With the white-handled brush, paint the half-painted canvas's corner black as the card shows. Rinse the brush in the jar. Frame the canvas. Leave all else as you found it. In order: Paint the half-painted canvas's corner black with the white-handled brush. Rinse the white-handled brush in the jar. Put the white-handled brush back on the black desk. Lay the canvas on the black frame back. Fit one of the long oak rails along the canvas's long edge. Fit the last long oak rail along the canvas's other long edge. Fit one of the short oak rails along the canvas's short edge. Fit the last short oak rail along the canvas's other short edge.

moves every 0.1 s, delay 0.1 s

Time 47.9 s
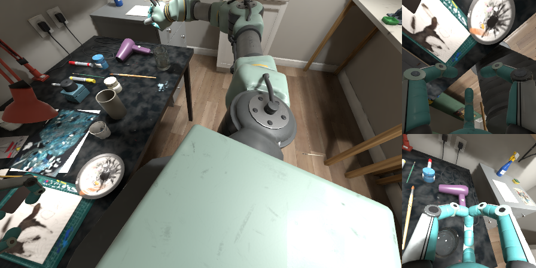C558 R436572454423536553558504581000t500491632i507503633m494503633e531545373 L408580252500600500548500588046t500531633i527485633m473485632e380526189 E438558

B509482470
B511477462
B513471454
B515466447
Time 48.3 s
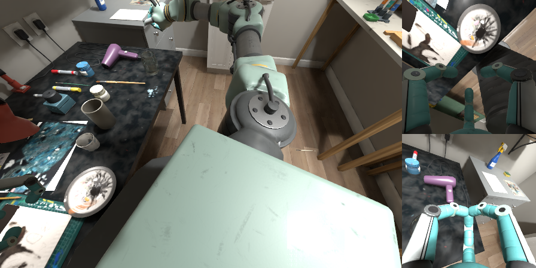C558 R436573455423536553558504581000t500491632i507502633m494503633e531545373 L408580253500600500548500588046t500531633i527485633m473485632e380526189 E438558

B517463440
Ri497498497 B518459434
B519456428
B519453424
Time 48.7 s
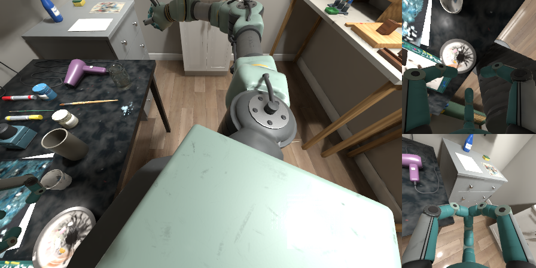C558 R437573455423536553558504581000t500491632i507502633m494503633e531545373 L408580253500600500548500588046t500531633i527485633m473485632e380526189 E438558

Rt500502499 B520450421
B521448419
B522448417
Rm502498498 B521448416
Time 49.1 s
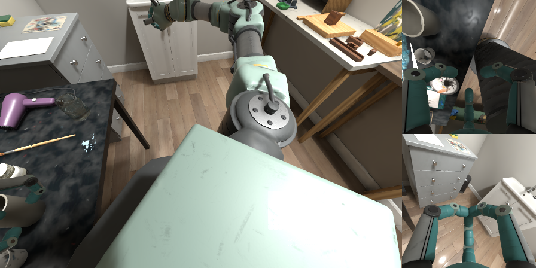C558 R437573454423536553558504581000t500491632i507503633m494503633e532545372 L408580253500600500548500588046t500531633i527485633m473485632e380526189 E438558

B521448416
B521449418
B521451421
B520453425
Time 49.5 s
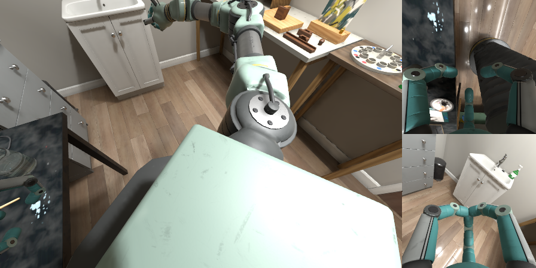C558 R437573454423536553558504581000t500491632i507503633m494503633e532545372 L408580252500600500548500588046t500531633i527485633m473485632e380526188 E438558

B519456429
B517459434
B516463440
B515467447
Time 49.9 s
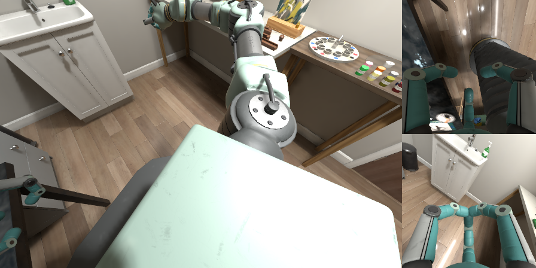C559 R437573454423536553558504581000t500491632i507503633m494503633e532545371 L408580252500600500548500588046t500531633i527485633m473485632e380526187 E438558

B513472454
B510477463
B508482471
B506488480
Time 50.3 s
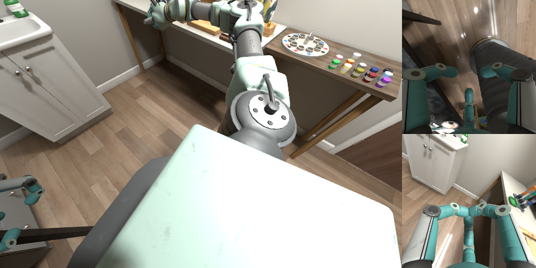C559 R436573454423536553558504581000t500491632i507503633m494503633e531545371 L408580252500600500548500588046t500531633i527485633m473485632e380526187 E438558

B503493488
R500497496
hold
hold
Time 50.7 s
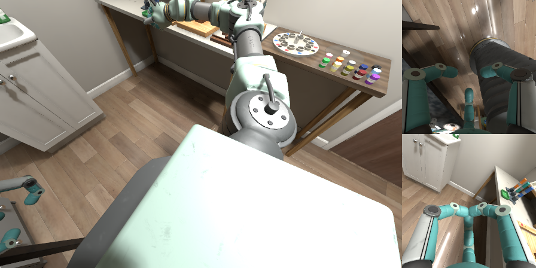C559 R436573454423536553558504581000t500491632i507503633m494503633e531545371 L408580252500600500548500588046t500531633i527485633m473485632e380526187 E438558

hold
hold
hold
hold
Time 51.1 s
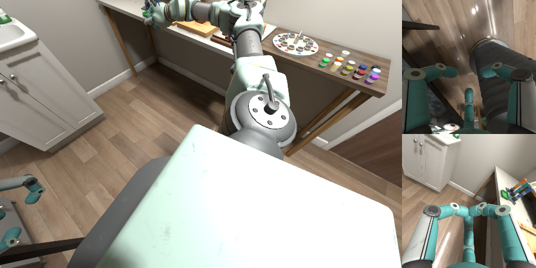C558 R436573454423536553558504581000t500491632i507503633m494503633e531545372 L408580252500600500548500588046t500531633i527485633m473485632e380526188 E438558

hold
E501499
E516495
E544487
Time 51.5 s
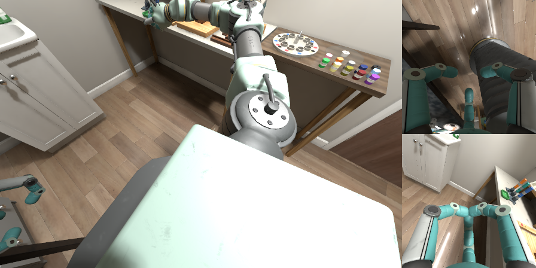C558 R437573454423536553558504581000t500491632i507503633m494503633e531545372 L408580252500600500548500588046t500531633i527485633m473485632e380526188 E438558

E577477
E601470
E608468
E593473
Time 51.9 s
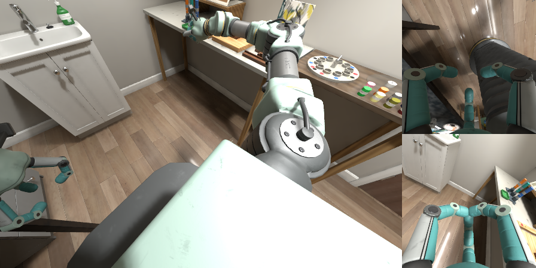C554 R495574461439536571577504564000t500491632i507503633m494503633e566547358 L416582273500600500569500573046t500531633i527485633m473485632e372528218 E453554

E562482
hold
hold
hold
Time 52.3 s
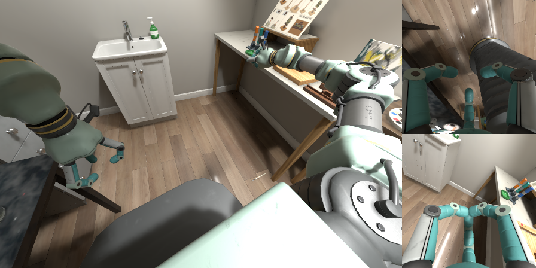C549 R568576449465536587593504536000t500491632i507503633m494503633e602548328 L434583296500600500588500547046t500531633i527485633m473485632e375529258 E471548

R499498498
hold
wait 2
R498500497
R496505497499500501500
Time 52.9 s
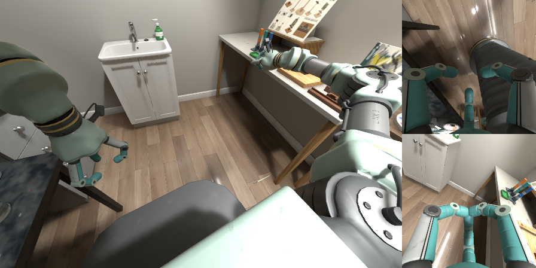C548 R571576448466536587594504535000t500491632i507503633m494503633e604549327 L435584297500600500589500546046t500531633i527485633m473485632e375530259 E472548

R493515496497500503500
R488525494494501505500
R484537492492502507500
R481548488489502509500
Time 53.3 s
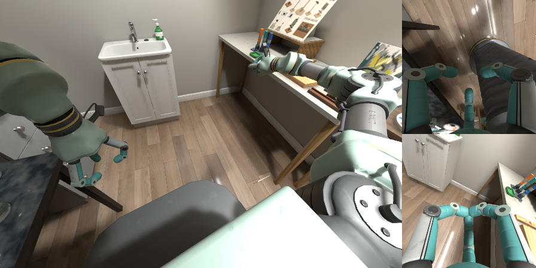C548 R569583447465538586594510534000t500491632i507503633m494503633e603550327 L435584297500600500589500546046t500531633i527485633m473485632e375530259 E472548

R479560484487503511500
R478569479485504513500
R478580473482506515500
R479588466480508516500
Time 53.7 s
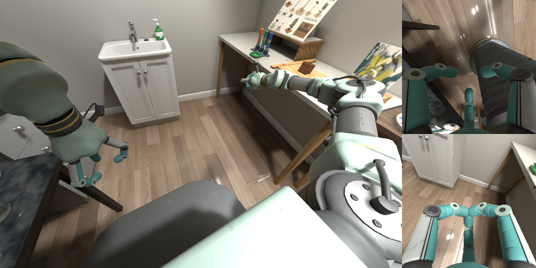C548 R561606442462547580592528527000t500491632i507503633m494503633e601555329 L435584297500600500589500546046t500531633i527485633m473485632e375530259 E472548

R482596457478511516500
R484602447476513516500
R489606437474515516500
R494608427473518516500
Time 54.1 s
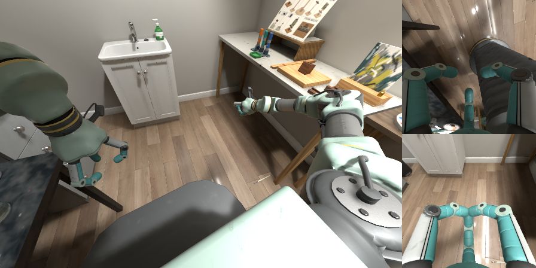C548 R555641426462560570586551504000t500491632i507503633m494503633e598564330 L435584297500600500589500546046t500531633i527485633m473485632e375530259 E472548

R501608416472520515500
R507605407471523514500
R512601398470526512500
R516594393471529511500e495540486
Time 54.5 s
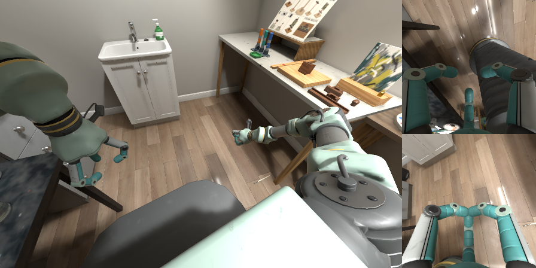C548 R556681396465575556571560463000t500491632i507503633m494503633e597577328 L435584297500600500589500546046t500531633i527485633m473485632e375530259 E472548

R520587387471530509500e495540484
R524578384472531506500e496538481
R528568381473532504500e498537477
R530557380475532501500e499535475
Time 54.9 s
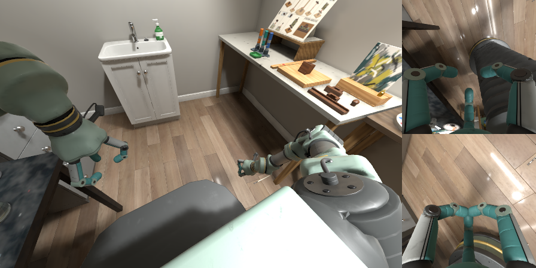C548 R563713356474589538543546422000t500491632i507503633m494503633e596591322 L435584297500600500589500546046t500531633i527485633m473485632e375530260 E472548

R532547382478531499500e501532473
R532536387480530497500e502529473
R532527394482527496500e503525474
R530518402484525495500e503520475
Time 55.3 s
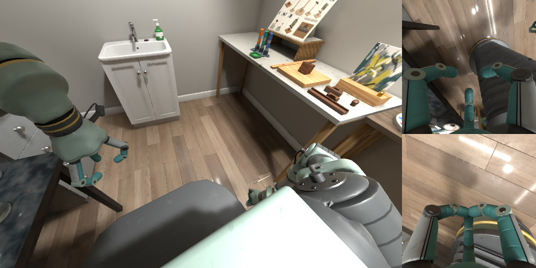C548 R575730314486597520509522403000t500491632i507503633m494503633e597603312 L435584297500600500589500546046t500531633i527485633m473485632e375530260 E472548

R527512412486522495500e503517477
R524506424488519494500e503514480
R521503436490515495500e502511483
R516500449493512496500e502508486
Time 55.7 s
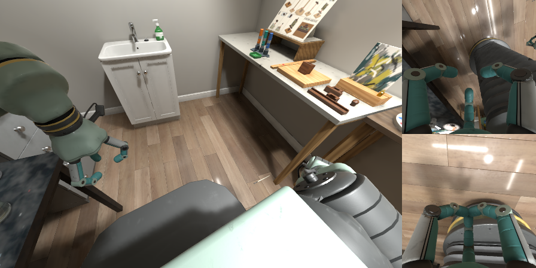C548 R584734283496600506483505402000t500491632i507503633m494503633e598610303 L435584297500600500589500546046t500531633i527485633m473485632e375530260 E472548

R512499464495508497500
R507499478497505498500
hold
Ri496498497
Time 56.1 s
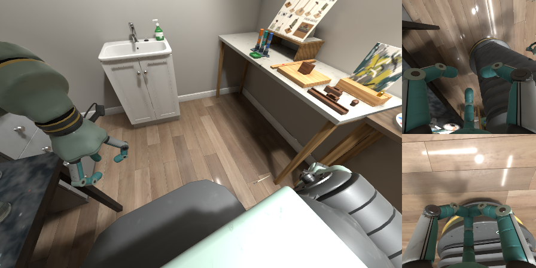C548 R589735270499600500473500404000t500491632i507503633m494503633e599612299 L435584297500600500589500546046t500531633i527485633m473485632e375530260 E472548

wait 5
R500499500
hold
hold
hold
R500502500e499503501 L500502499e500503501
R500507500e499508501 L500507499e500508501
R500513499e499515501 L500513499e500515501
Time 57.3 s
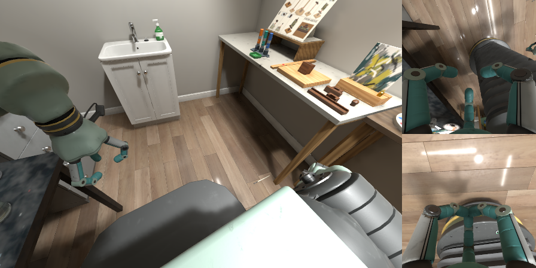C548 R589735270500600500473500404000t500491632i507503633m494503633e599612299 L435584297500600500589500546046t500531633i527485633m473485632e375530260 E472548

R500518499e499520501 L500519499e500521500
R500524499m503498498e499525500 L499524499e500525500
R500529500e498529499 L499529498e499528500
R500530499e497530498 L499530498e499530500
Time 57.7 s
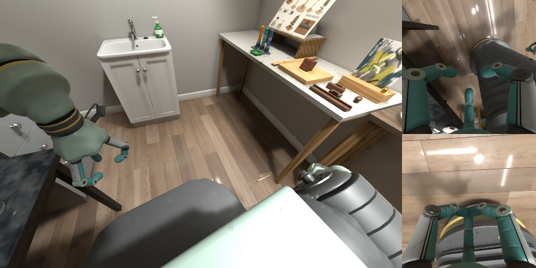C548 R589735270499600500473500404000t500491632i507503633m494503633e599613298 L435584297500600500589500546046t500531633i527485633m473485632e375530260 E472548

R500526500e499527500 L500526498e500527501
R500525500e499526500 L500525499e500526501
R500523500e500524501 L500523499e500525501
R500522500e500524501 L500523499e500524500
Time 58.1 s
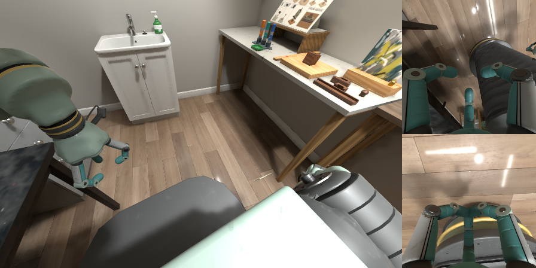C548 R589737270500600500473500404000t500491632i507503633m494503633e598614298 L435585297500600500589500546046t500531633i527485633m473485632e375531260 E472548

R500523499e500524501 L500523499e500525500
R500524500e500526500 L500524499e500526500
R500524500e500526501 L500524499e500526500
R500524500e500526501 L500524499e500526500
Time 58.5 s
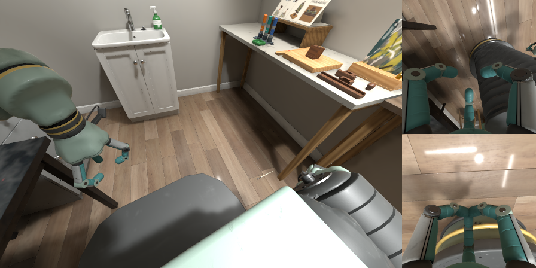C548 R589737270500600500473500404000t500491632i507503633m494503633e598614298 L435586297500600500589500546046t500531633i527485633m473485632e375531260 E472548

R500525500e500526501 L499525499e500526500
R500525499e500526500 L499525499e500527500
R500525499e500526500 L499525499e500526500
R500524499e500525501 L500524499e500526500
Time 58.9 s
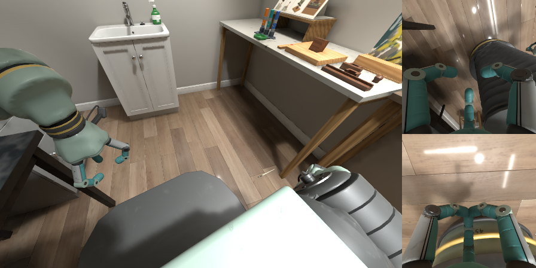C548 R589736270500600500473500404000t500491632i507503633m494503633e598614298 L435585297500600500589500546046t500531633i527485633m473485632e375531260 E472548

R500524500e500525501 L500524498e500526500
R500524500e500525501 L500524499e500526500
R500524500e500525501 L500524499e500526500
R500524500t500503499e500526501 L500525499e500526500
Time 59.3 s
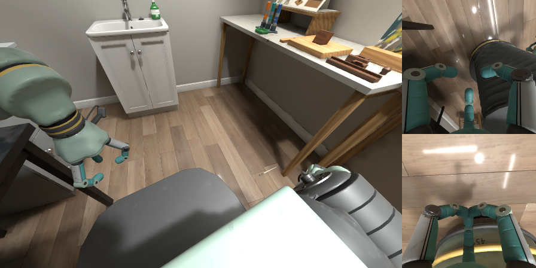C548 R589736270500600500473500404000t500491632i507503633m494503633e598614298 L435585297500600500589500546046t500531633i527485633m473485632e375531260 E472548

R500523500e500525501 L500523499e500525500
R500519500e502522502 L500519499e500522500
R500514500t500502499e502517503 L500514499e501518499
R500508500e502510502 L500508499
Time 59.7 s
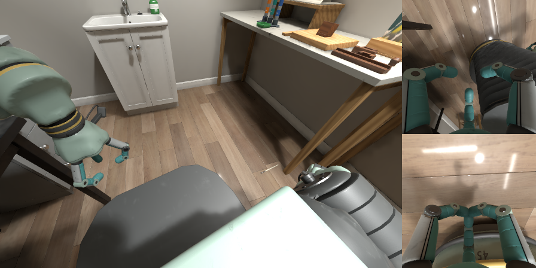C548 R589736270500600500473500404000t500492632i507503633m494503633e598613298 L435585297500600500589500546046t500531633i527485633m473485632e375530260 E472548

hold
hold
hold
hold
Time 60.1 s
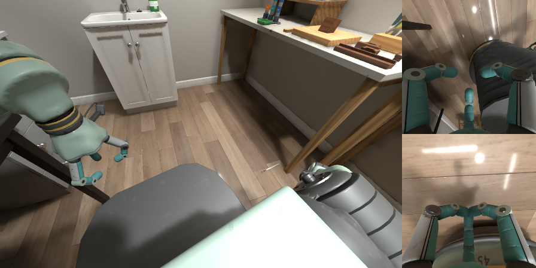C548 R589735270500600500473500404000t500492632i507503633m494503633e599612299 L435583297500600500589500546046t500531633i527485633m473485632e375529260 E472548

hold
hold
B499496503
B498489509
B497480516
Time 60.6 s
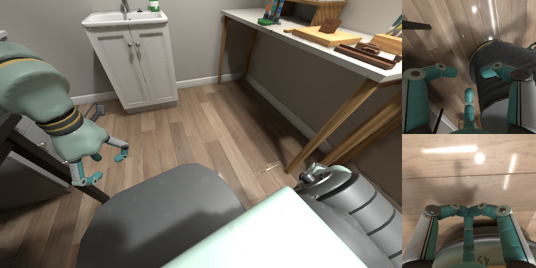C548 R589734270500600500473500404000t500492632i507503633m494503633e599613298 L435584297500600500589500546046t500531633i527485633m473485632e376530261 E472548

B497471522
B496463528
L501499500 B495456534
B494450539
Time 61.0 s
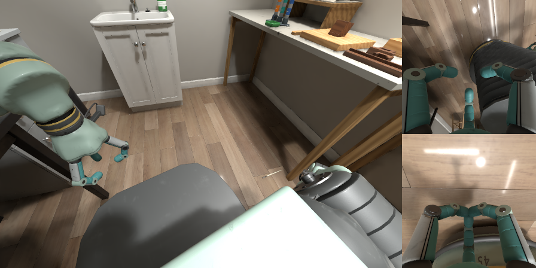C548 R589735270500600500473500404000t500492632i507503633m494503633e598613297 L435584297500600500589500546046t500531633i527485633m473485632e374530261 E472548

B493445544
B493440548
B493435551
B493432553
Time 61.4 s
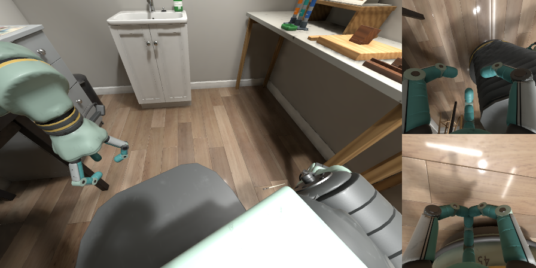C548 R589735271500600500473500404000t500492632i507503633m494503633e597613296 L435584297500600500589500546046t500531633i527485633m473485632e373530262 E472548

B493430555
B493428556
B493428556
B493429556
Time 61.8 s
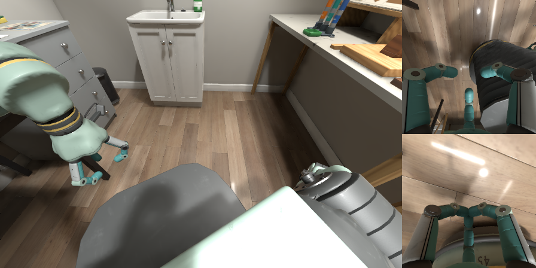C548 R589735271500600500473500404000t500492632i507503633m494503633e597613296 L435584297500600500589500546046t500531633i527485633m473485632e373530262 E472548

B493431554
B493434552
B494438549
B494443545
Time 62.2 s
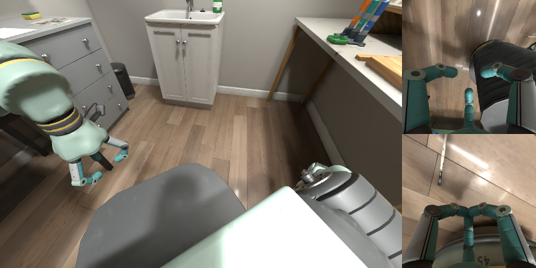C548 R588735270499600500473500404000t500492632i507503633m494503633e597612296 L435584297500600500589500546046t500531633i527485633m473485632e372530262 E472548

Ri497497498 B494448541
Ri497497498 B495454536
Ri497497497 B495461530
B496469524
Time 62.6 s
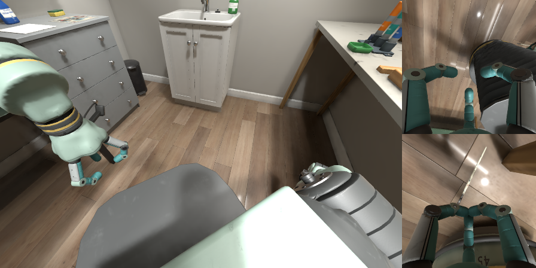C548 R588735270499600500473500404000t500492632i507503633m494503633e597612297 L434584297500600500589500546046t500531633i527485633m473485632e373530261 E472548

B497478518
Rm502498497 B498486512
hold
hold
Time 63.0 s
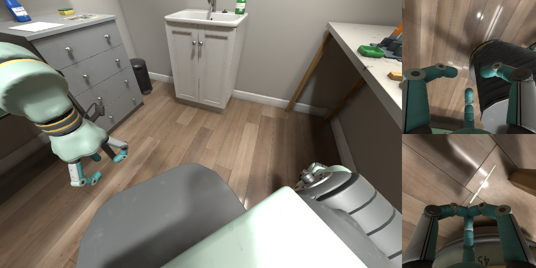C548 R588735270499600500473500404000t500492632i507503633m493503633e598612298 L434584297500600500589500546046t500531633i527485633m473485632e374530260 E472548

Ri497498497
L500499499
hold
Rm503497498
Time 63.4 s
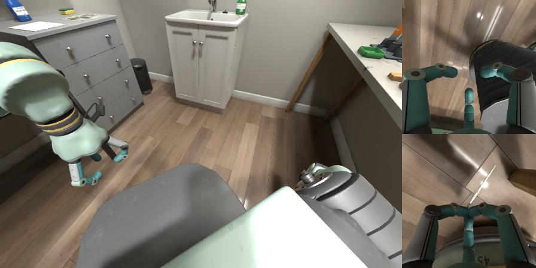C548 R589735270500600500473500404000t500492632i507503633m493503632e599613299 L435584297500600500589500546046t500531633i527485633m473485632e375530260 E472548

hold
hold
R502504497t500501499i498498498m502498498
R504510493t500496500i504501499m496501499
R506518487t500491501i510505500m490505500
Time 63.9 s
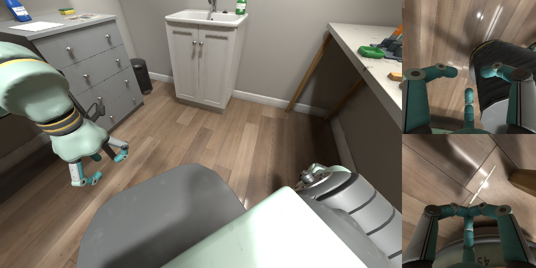C548 R589736270499600500473500404000t500491632i507503633m493503633e599613298 L435584297500600500589500546046t500531633i527485633m473485632e375530260 E472548

R508523484t500490501i512507500m488506500
R509526482t500493500
R510528483i504503500m496503500
R507528487
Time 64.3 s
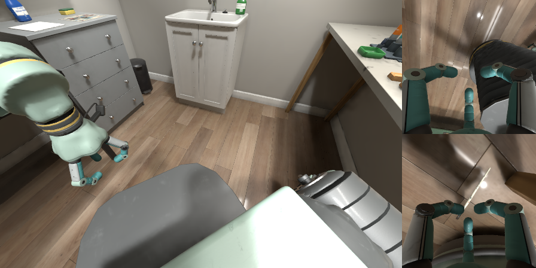C548 R592744264499600500473500404023t500481633i518509633m482509632e596619291 L435584297500600500589500546046t500531633i527485633m473485632e375530260 E472548

R504527492i499500500m501500500
R502522497
R502516499
R501508499
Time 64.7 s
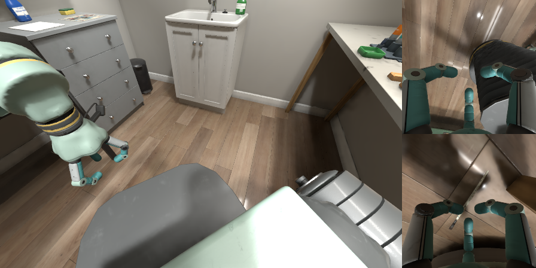C548 R593754262499600500473500404023t500481632i518509632m482509632e592627281 L435584297500600500589500546046t500531633i527485633m473485632e375530260 E472548

Ri499500500
R500500500m501501500
hold
hold
R500504500
